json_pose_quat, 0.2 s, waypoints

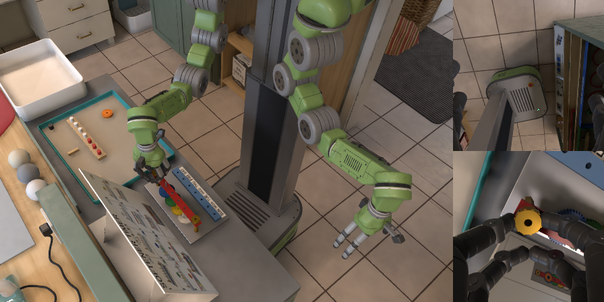R 491 -45 88, 0 0 -100, -37 93 0, 19, tips 18 -17 146, 18 18 146, -18 7 143, -18 -7 143. L 246 555 125, 0 0 -100, 96 -29 0, 126, tips 18 74 147, 18 -74 147, -18 -74 147, -18 74 147. Base. Camera 905 618 1135, -48 -42 -77, -68 73 2
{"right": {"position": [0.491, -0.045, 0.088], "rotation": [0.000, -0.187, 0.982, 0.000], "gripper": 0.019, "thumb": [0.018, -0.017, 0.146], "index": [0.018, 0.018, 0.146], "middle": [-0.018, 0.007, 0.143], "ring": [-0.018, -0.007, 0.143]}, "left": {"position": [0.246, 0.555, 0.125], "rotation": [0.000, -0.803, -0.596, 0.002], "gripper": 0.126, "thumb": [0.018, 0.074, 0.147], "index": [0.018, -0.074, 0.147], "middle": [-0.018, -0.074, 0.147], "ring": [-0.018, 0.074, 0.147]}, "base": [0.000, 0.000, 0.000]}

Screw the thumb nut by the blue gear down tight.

{"right": {"position": [0.489, -0.061, 0.088], "rotation": [0.000, 0.287, 0.958, -0.001], "gripper": 0.005, "thumb": [0.018, -0.009, 0.143], "index": [0.018, 0.006, 0.142], "middle": [-0.018, 0.005, 0.142], "ring": [-0.018, -0.006, 0.141]}, "left": {"position": [0.246, 0.556, 0.125], "rotation": [-0.001, -0.803, -0.595, 0.004]}, "base": [-0.001, 0.000, 0.000]}
